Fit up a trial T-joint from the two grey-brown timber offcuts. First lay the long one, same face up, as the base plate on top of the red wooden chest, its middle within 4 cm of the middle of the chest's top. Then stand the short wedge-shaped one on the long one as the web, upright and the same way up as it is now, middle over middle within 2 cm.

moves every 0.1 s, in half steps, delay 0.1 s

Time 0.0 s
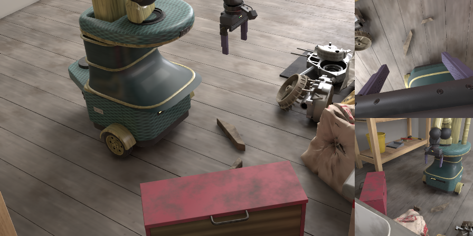C535 R532714657500600500440500420110e501586676

hold
R506512504
R514530510500502500500
R523554518497506499500
R527576525494510496500
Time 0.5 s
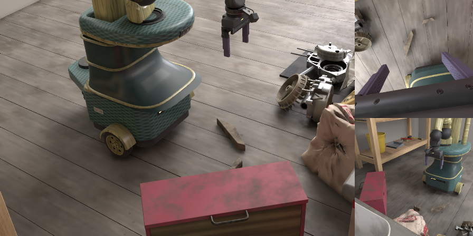C535 R534720659500600499438500421110e507590676

R527592531492516494500
R522596535491520492500
R515598537489522493500
R508600537489522493500
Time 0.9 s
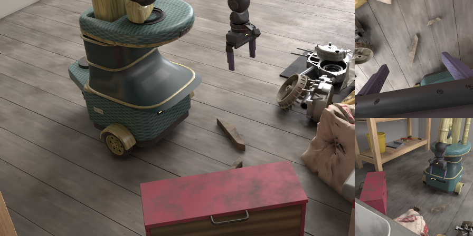C535 R539741666504600492428498431110e526606678

R503598539489522491500
R498598539489522491500
R493598540489522493500
R487598538489522493500
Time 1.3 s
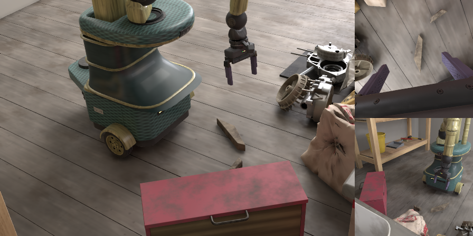C535 R539763674507598483417497444110e541627684

R483596537490522491500
R479598537490522491500
R476596535489522493500
R474596534489522493500
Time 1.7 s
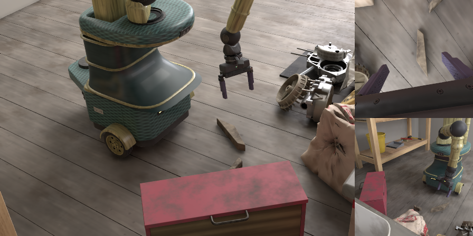C535 R535784682509596474409498459110e550653692

R474596530491518492500
R473598526492516494500
R475594521495510497500
R480584511499504498500
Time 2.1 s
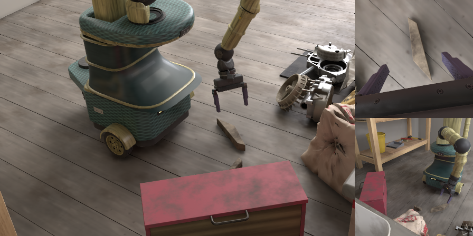C535 R529806688509594467405499470110e551678700

R490568501
R495554497500500500500
R499534496
R499514498
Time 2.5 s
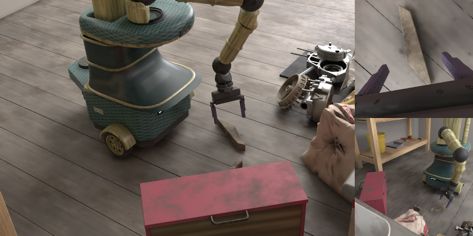C535 R528818688510594467404500471110e550690700

hold
hold
R501500497
R505514484
R508530472500502500500
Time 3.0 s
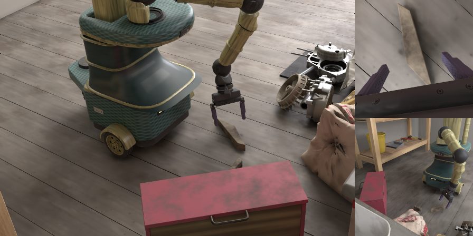C535 R528819686510594467404500471110e550691698

R508542468
R509544472500502500460
R508538478500500500460
R504528486500500500460
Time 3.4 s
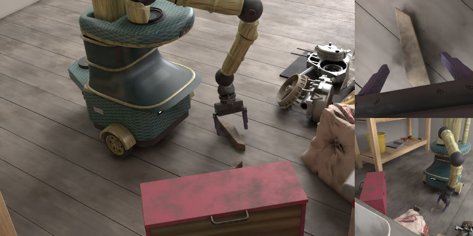C535 R530828680509594467404499472087e548699694

R502516493502500499460
R501506497500500500460
R502500499499500498460
R503498501499500498490
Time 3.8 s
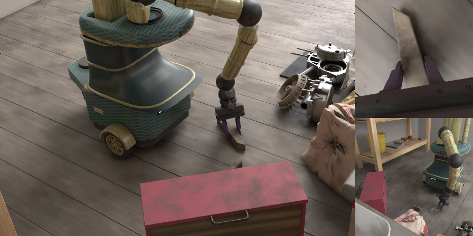C535 R530830679510594467404500472041e547701693

R500498500500500500490
R500498500500500500490
hold
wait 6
R499476496
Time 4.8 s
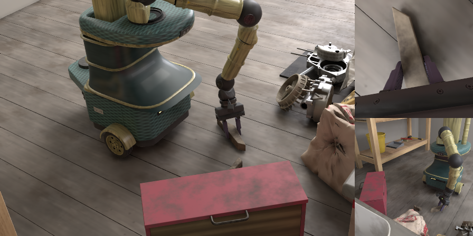C535 R530830679510594467404500472041e547701693

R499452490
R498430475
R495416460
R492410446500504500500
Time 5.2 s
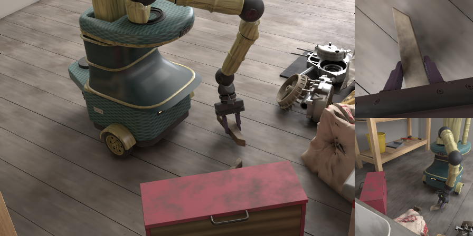C535 R530819676510594467404500472041e550688687

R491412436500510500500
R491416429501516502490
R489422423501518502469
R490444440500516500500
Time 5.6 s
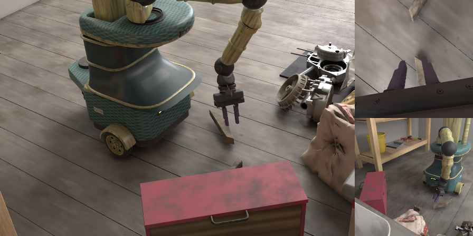C535 R528800662507594467402500480020e549670672

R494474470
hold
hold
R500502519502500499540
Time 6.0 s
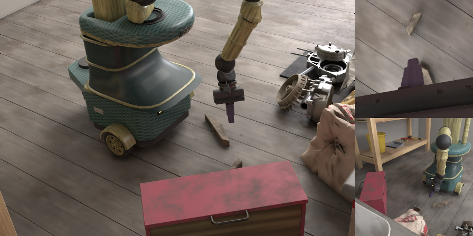C535 R527795656505594467401500485000e548666668

R501506542504498501540
R499512566507496502540
R494520582509494503540
R483530592513494502540
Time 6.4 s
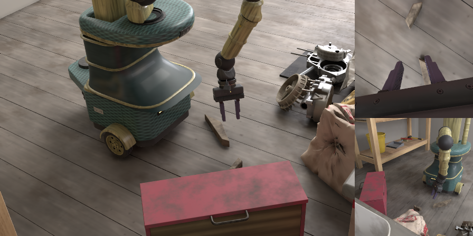C535 R527797666505595471401500483063e550669675

R475536589515494501537
R467544585514492504500
R466550575511492503500
R467554558509496501500
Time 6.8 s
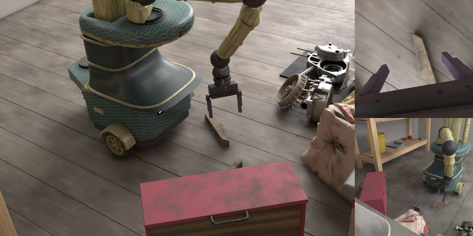C535 R521806685504598480403500478110e550681680

R471552539
R480548522
R489538510
R496520501
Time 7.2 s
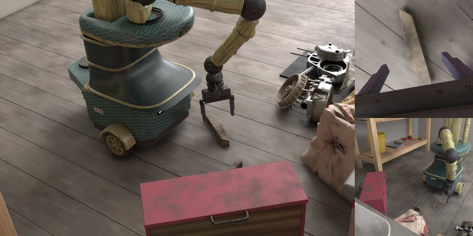C535 R516817692504598483403500477110e549693683

hold
R500500500
hold
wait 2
R501516491
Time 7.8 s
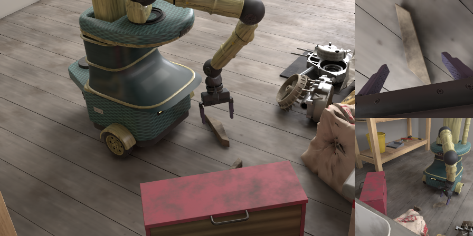C535 R515818692504598483403500477110e548694683

R503534484
R503542484500498500500
R502542487500498500460
R501536489500500500460
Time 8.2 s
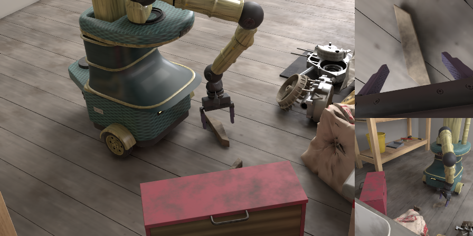C535 R516826690504598483403500476106e546700681

R500526494500500500460
R501514497500500500460
R500504500500500500460
R500498500500500500460
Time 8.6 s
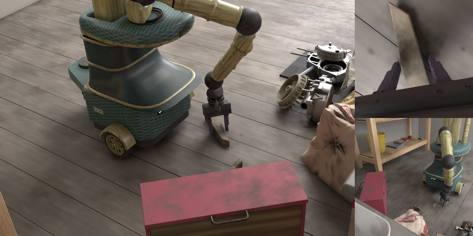C535 R516831688504598483403500476041e545703681

R500498500500500500490
R502498499500500500490
R502498499500500500490
hold
hold
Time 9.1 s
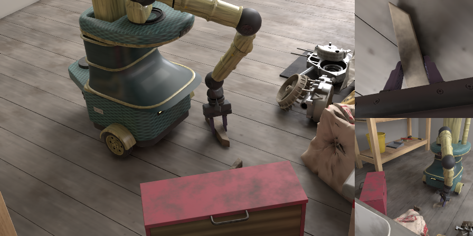C535 R516830688504598483403500476041e545703681

R499476496
R501452489
R499428473
R497414454500502500500
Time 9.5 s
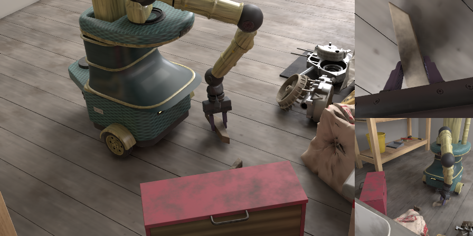C535 R516822685504598483403500476041e547696677

R499408439500506500500
R498412431500510500500
R496418425500514500500
R496420419500516500500e483408430
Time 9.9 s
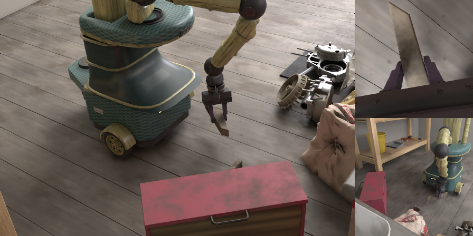C535 R515803671503599483401500483041e546676661

R497424417500518500500e473406433
R497428415498520501500e464408432
R496432413498522501500e456410432
R495434411500522500500e451412441
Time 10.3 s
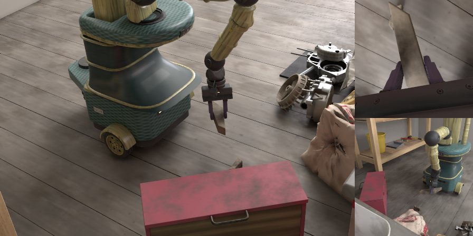C535 R515787653501598482400500497041e539657647

R496436406500522500500e447414448
R495438405500522500500
R497442404500520500500
R497444404500520500500
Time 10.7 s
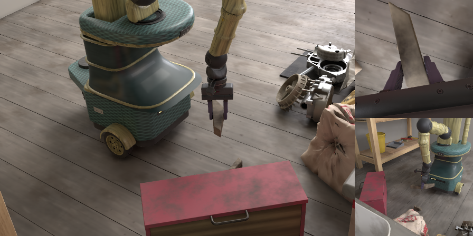C535 R514774632498599483401500513041e527639636

R496446400498522501500
R497450402500522500500
R496454400500520500500
R495454396498520501500
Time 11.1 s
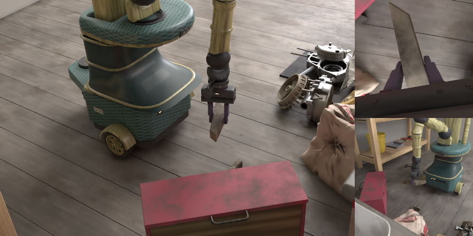C535 R513763611495599484404500529041e517628632

R496458394498522501500
R497462396500522500500
R496464394500520500500
R496468394497520499500
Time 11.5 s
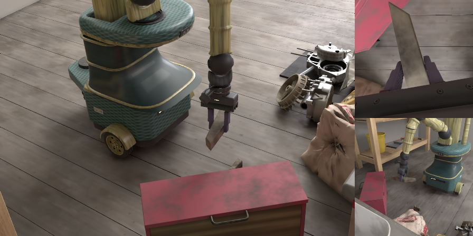C535 R512755588492599485410500544041e512626629

R495474392497520499500
R495478390500522500500
R497482389500522500500
R497486389498520501500
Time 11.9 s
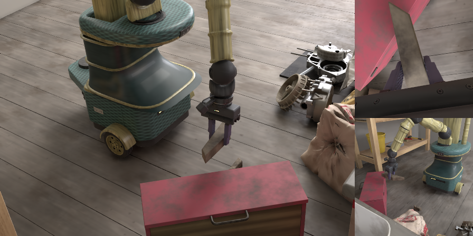C535 R511750564490599486418500558041e510633623

R495494390498516501500
R495500392499514498500
R496508400499510498500
R497514410
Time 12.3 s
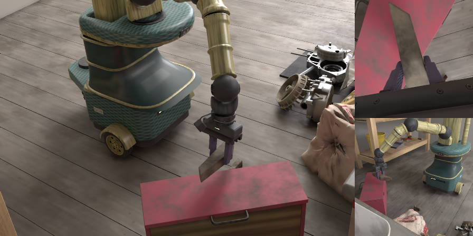C535 R509750542489599488425499566041e505649613

R499524422497502499500
R500530437
R501534453
R501532470
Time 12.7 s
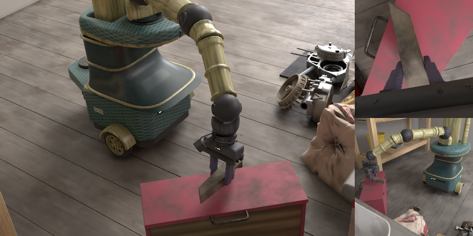C535 R509756528488599487426500567041e497670606

R500526487
R503512495
hold
hold
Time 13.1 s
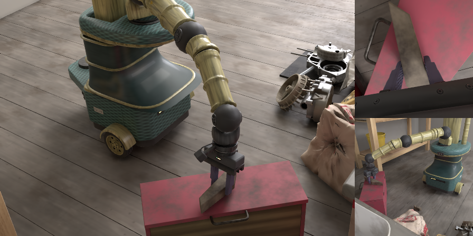C535 R509760526489599487426500567041e494677605

hold
R500500500
R500506500
R498510501
R500510500
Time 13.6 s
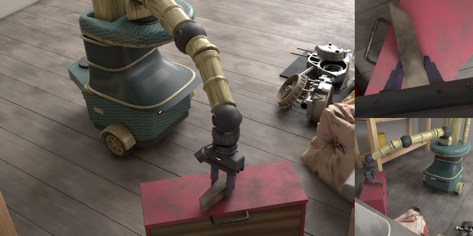C535 R509761527489599487426500567041e494679605

R502508499
R500510500
R500498500
hold
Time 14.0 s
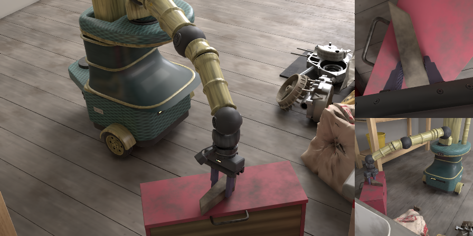C535 R509762526488598487426500567041e494680605

hold
hold
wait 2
R500500500500500500530
hold
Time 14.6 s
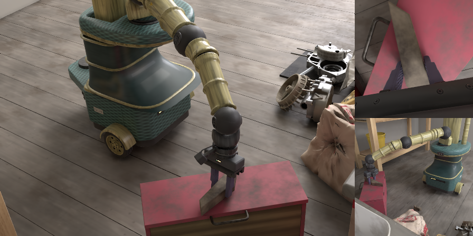C535 R509762526489598487426501567043e494680605

hold
hold
hold
hold
R501476504
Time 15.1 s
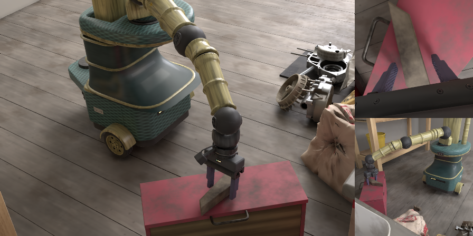C535 R509762526489598487426500567071e494680605

R506454513500500500539
R516446528
R522456547
R527458563
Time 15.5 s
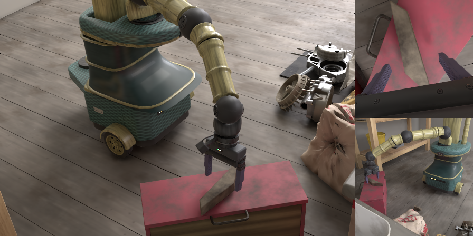C535 R512753532489599487426501567110e501662609

R534472582501498502500
R537490597501496502500
R538508606501496502500
R534520607500494500500
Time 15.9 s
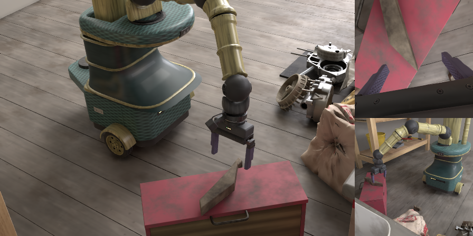C535 R520750552489598486424501565110e513645620

R529530604502494499500
R526536601503494501500
R526546601501494502500
R523550600500494500500
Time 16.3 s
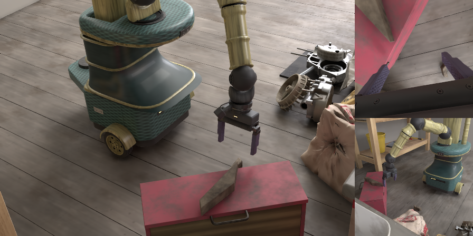C535 R526758574489598486421500561110e521640630

R519554595500494500500
R517560594
R514564592502494499500
R510568587502494499500
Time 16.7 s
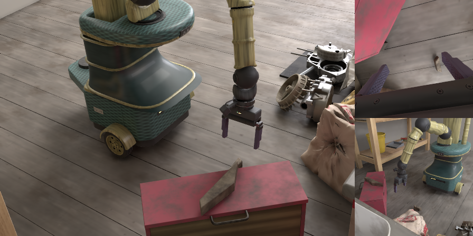C535 R530771594490598486419500558110e528643636

R510572585500494500500
R507576584501494502500
R503578579500494500500
R504582575500494500500
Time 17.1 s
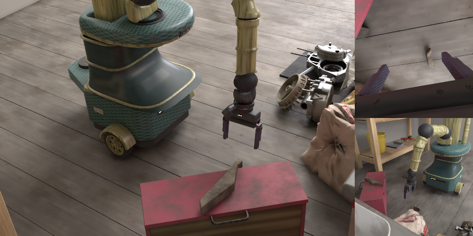C535 R531788612491598485416500554110e535654641

R500588570
R500588561500496500500
R497584547
R497574535
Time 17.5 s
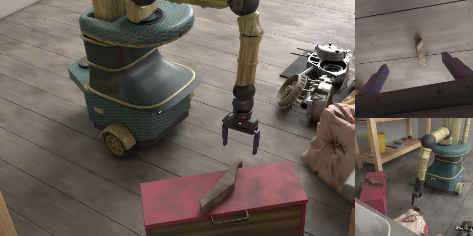C535 R531806625491598485415500552110e539671645

R496560520
R496544508
R498522501
R500506500
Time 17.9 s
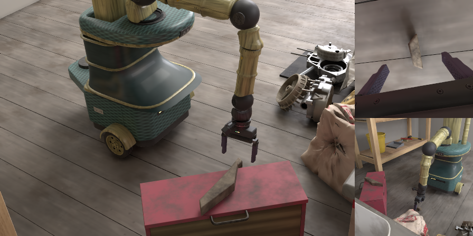C535 R531816628491598485415500552110e539681646

hold
hold
R494518496500502500500
R489536491
R486548490500502500500
